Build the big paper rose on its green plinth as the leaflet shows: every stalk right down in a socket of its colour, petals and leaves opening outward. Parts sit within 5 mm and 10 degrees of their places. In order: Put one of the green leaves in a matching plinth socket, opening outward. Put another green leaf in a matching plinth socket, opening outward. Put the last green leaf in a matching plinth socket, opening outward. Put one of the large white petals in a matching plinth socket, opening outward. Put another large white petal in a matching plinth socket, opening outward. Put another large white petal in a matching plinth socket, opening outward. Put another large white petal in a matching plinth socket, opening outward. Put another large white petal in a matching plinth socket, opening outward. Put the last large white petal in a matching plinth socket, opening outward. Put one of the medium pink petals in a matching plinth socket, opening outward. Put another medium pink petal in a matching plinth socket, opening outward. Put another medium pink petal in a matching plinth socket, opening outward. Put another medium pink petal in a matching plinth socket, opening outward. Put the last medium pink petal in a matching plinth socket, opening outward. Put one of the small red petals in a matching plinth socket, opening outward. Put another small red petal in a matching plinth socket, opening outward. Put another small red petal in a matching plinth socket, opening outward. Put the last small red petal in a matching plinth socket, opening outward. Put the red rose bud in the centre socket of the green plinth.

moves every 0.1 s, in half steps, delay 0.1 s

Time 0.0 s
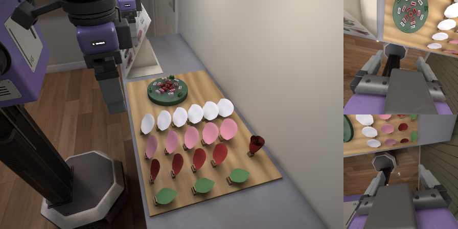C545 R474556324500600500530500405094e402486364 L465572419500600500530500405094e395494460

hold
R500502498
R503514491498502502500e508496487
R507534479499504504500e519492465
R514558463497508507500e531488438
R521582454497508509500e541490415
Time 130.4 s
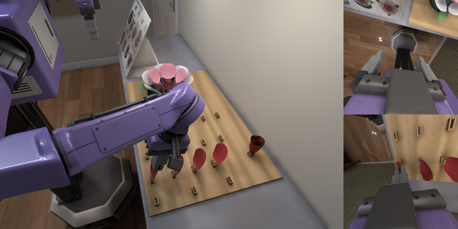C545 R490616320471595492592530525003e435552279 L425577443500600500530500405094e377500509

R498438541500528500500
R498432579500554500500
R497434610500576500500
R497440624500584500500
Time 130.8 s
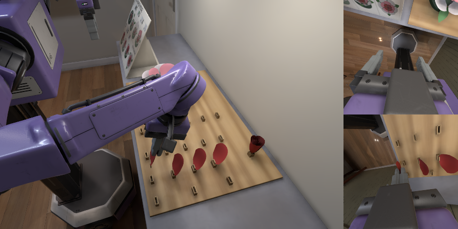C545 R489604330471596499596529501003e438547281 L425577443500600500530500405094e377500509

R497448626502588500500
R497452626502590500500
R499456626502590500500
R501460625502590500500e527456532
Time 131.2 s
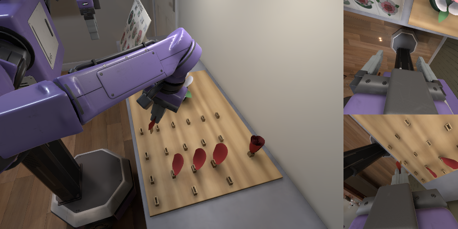C545 R489596352475596513583528453003e443538285 L425577443500600500530500405094e377500509

R502464627502588500500e528456534
R502468627502590500500
R501470625502588500500
R503476623502590498500
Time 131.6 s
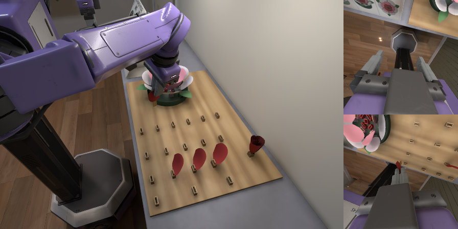C545 R489590373485596524548528417003e448529293 L425577443500600500530500405094e377499509

R503482623502588498500e524434565
R503490623502590498500e524430577
R503500621502588498500e523428594
R504512619502588498500e519424610
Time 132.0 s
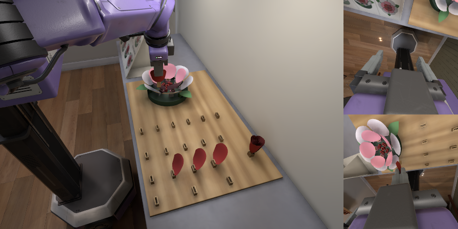C545 R490588394500596527499527404003e453516306 L425577443500600500530500405094e377499509

R504538613502584498500
R504562601502576500500
R503578572502554500500
R503576542502532500500e518494578
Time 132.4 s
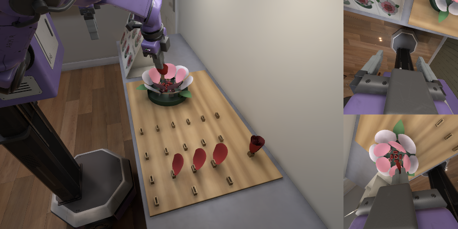C545 R490597412512596524457527414003e456506329 L425577444500600500530500405094e377499509

R502554516
R500528502502504498500
hold
hold
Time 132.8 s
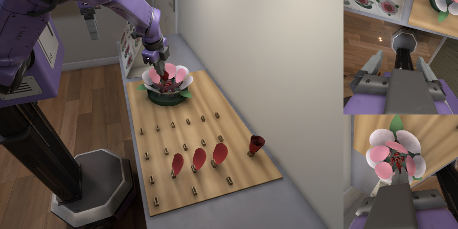C545 R490603414514596524452528417003e457506333 L425577443500600500530500405094e377500509

hold
R502516502
R504530501
R502540500
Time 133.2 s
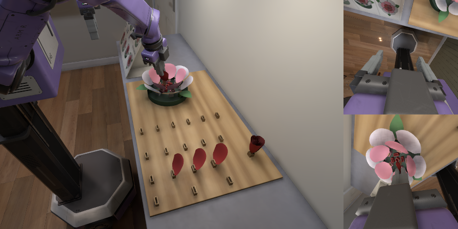C545 R490605414514596524453528416003e458507335 L425577443500600500530500405094e377500509

R502536500502500500500
R500530500
R500524500
R500516500e507508503
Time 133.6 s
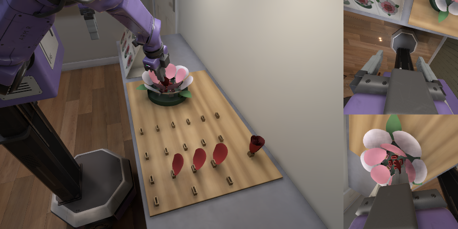C545 R491611414514596525453528417004e460508337 L425577443500600500530500405094e377500509

Re506508497
hold
hold
hold
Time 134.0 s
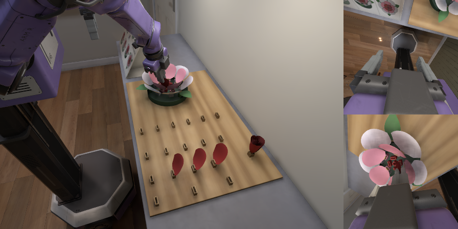C545 R491612414514596525453529417003e460509336 L425577443500600500530500405094e377500509

R500502502500500500512
hold
hold
hold
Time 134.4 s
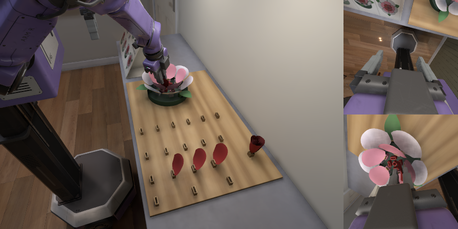C545 R491612414514596525453529417015e460509337 L425577443500600500530500405094e377500509

R497486494
R494460489
R498450462496506503503
R510462422489518508500e475486443
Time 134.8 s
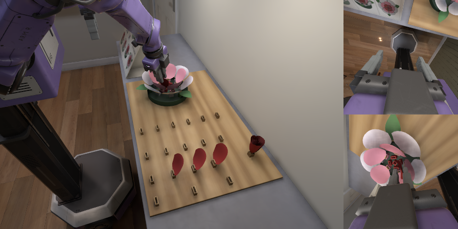C545 R490607412514596525452528417015e458507333 L425577443500600500530500405094e377500509

R522484385482528513500e478494439
R530498368478534516500e481500440
R531504364478534518500e479502447
R529506364478534518500e482504450
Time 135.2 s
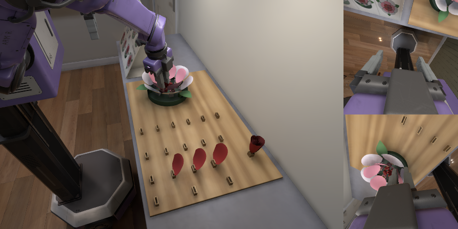C545 R495605391510599512436516425018e454506323 L425577443500600500530500405094e377500509

R529504364479534520500e482506452
R527504364481536519500e485508458
R527506362481536521500e488512461
R529508364483536521500e493514467
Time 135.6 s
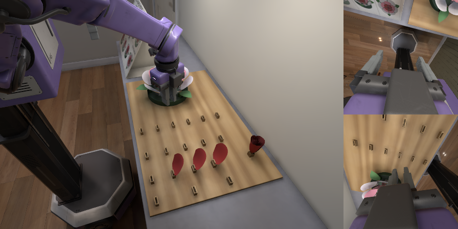C545 R499606368500600501421500438018e451508314 L425577443500600500530500405094e377500509

R527508364483534523500e498516472
R528508366485534523500e500518476
R528510366486534525500e505522481
R528512366488536524500e512526486
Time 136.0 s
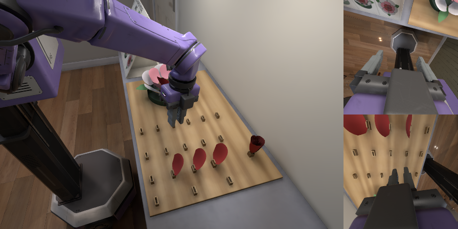C545 R504607345486599494411485456018e451511309 L425577443500600500530500405094e377500509

R523516377490532524500e517530489
R520520396491528520500e519530493
R513518427492518513500
R508512460495510507500
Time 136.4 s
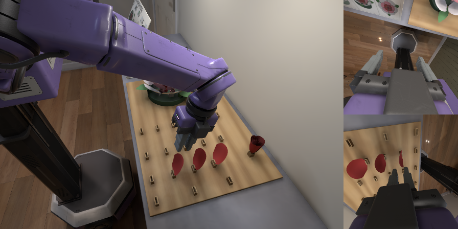C545 R508610327472596493408471473018e454516307 L425577443500600500530500405094e377500509

hold
hold
hold
hold
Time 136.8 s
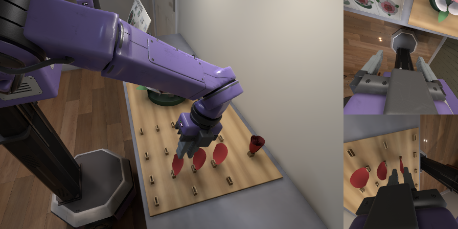C545 R508611325471595492408470475018e454517308 L425577443500600500530500405094e377500509

R493522497
R485540494500500500496
R483548495
R487538496500500500496
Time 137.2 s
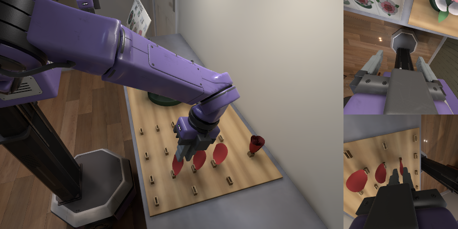C545 R506616324471595492408470475014e455518307 L425577443500600500530500405094e377500509

R494522499
hold
hold
R500498500500500498497
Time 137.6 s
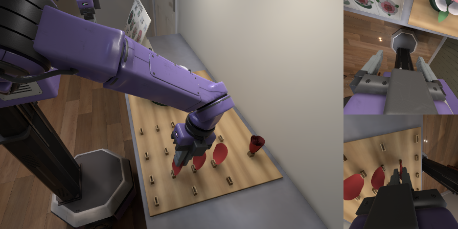C545 R506619324471595492408470475011e455519307 L425577443500600500530500405094e377500509

hold
R500500500500500500497
hold
R500500500
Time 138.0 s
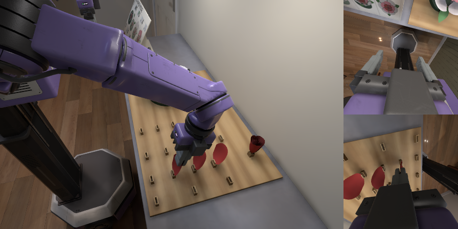C545 R506619324471596492408470475003e455519307 L425577443500600500530500405094e377500509

hold
hold
R500490500500500500506e495500493
R500478500
R500460500
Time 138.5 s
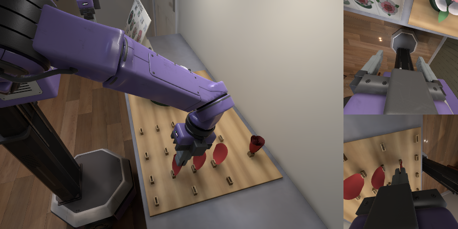C545 R506618324471595492408470475003e455519306 L425577443500600500530500405094e377500509

R497448507500496500500
R492442540500474500500
R483444575500448500500e492466524
R478448605500430500500e497468533
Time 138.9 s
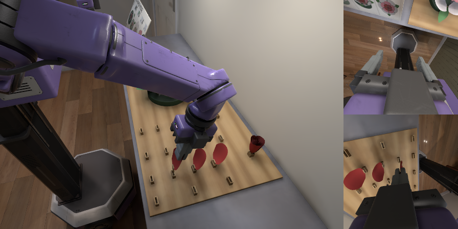C545 R505609327472596490410471468003e452514308 L425577443500600500530500405094e377500509

R476450615500422500500e500470538
R478452619500422500500e503472544
R478452619502420500500e505474548
R478456619502420500500e508478549
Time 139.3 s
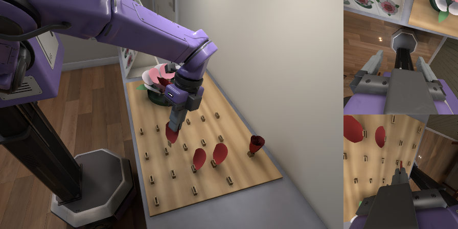C545 R501601347480596478434470431003e453509316 L425577443500600500530500405094e377500509

R476458619502420500500e508480549
R476460621500420500500e511484555
R477462623502420502500e511488557
R479464625502418502500e511492559
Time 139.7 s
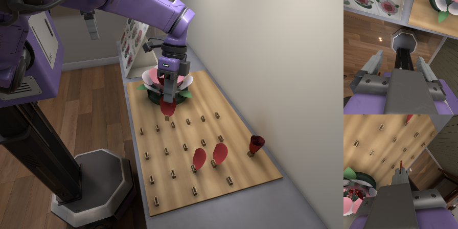C545 R497593368493596471474471408003e454505325 L425577443500600500530500405094e377499509

R479466625502418502500e513494559
R479470627502418500500e514498561
R480472629502418500500e516504562
R478480631502416500500e516510564
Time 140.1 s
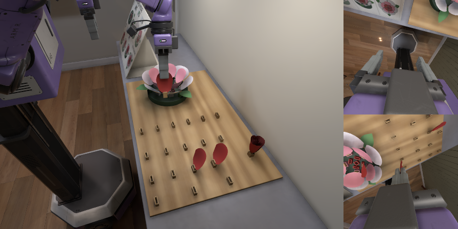C545 R493587390506596472521471407003e456505336 L425577443500600500530500405094e377500509

R478486631502416500500e518516566
R478502631502416500500e523524569
R478518629502420500500e525534569
R481550612502430500500
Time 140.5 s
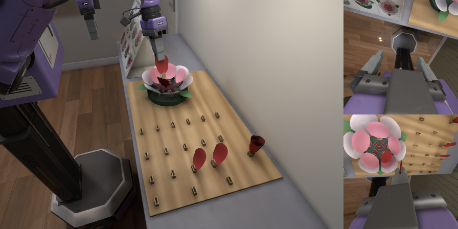C545 R489586412519596478564471429003e460508348 L425577443500600500530500405094e377499509

R486578589502444502500
R492592554502464502500
R496586525e524546525
R501556506
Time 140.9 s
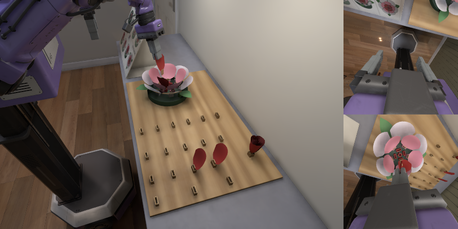C545 R487598427524596485583472452003e464516357 L425577444500600500530500405094e377500509

R502528500
hold
hold
hold
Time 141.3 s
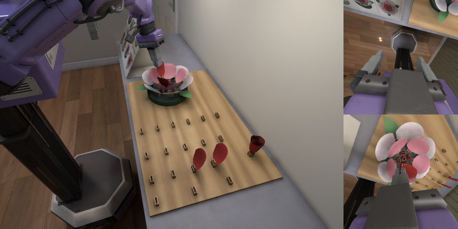C545 R487603427524596486584472453003e465519358 L425577443500600500530500405094e377500509

hold
hold
R500500498
R502500498
hold
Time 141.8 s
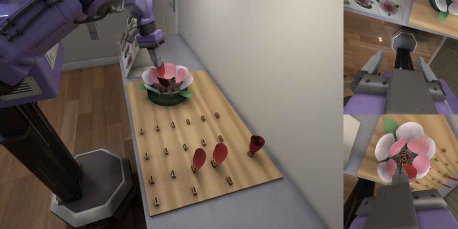C545 R487603427524596486583472452003e465519358 L425577443500600500530500405094e377500509

hold
hold
R498514500500500498500
R498528500
R498538500
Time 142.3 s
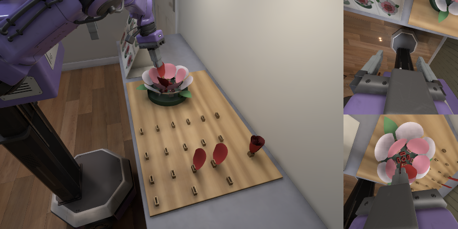C545 R487605427524596486583472452003e466519358 L425577443500600500530500405094e377500509

R500536500
R500530500502498500500
R500526498
Re508512499
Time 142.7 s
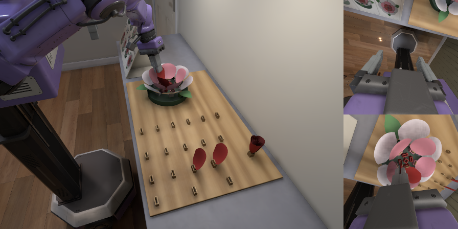C545 R487611427525596486584472453004e466521359 L425577443500600500530500405094e377500509

hold
hold
hold
hold
R502502500500500500512
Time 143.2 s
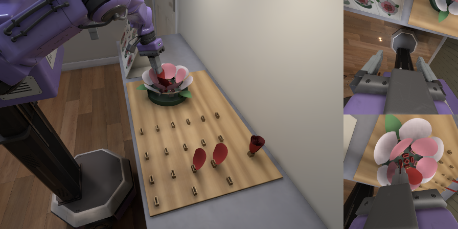C545 R487612427525596487583472453003e467522359 L425577443500600500530500405094e377500509

hold
hold
hold
R494486503
